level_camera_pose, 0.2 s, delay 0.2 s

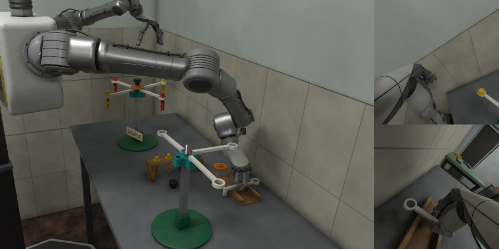R 222 669 1047, -1 100 0, 44 0 -90, 10, tips 16 36 135, 26 62 136, 7 63 135, -11 43 71. L -163 274 1639, 0 100 0, -80 0 -60, 104, tips 9 10 133, 25 -112 135, 7 -113 135, -11 -113 131. Base. Camera 705, 2 39 92, 100 -5 0
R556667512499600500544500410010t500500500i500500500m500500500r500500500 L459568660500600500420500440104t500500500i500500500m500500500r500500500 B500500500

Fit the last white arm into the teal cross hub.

R556662512499600500544500410000t501518494i498490497m500493496r500500498
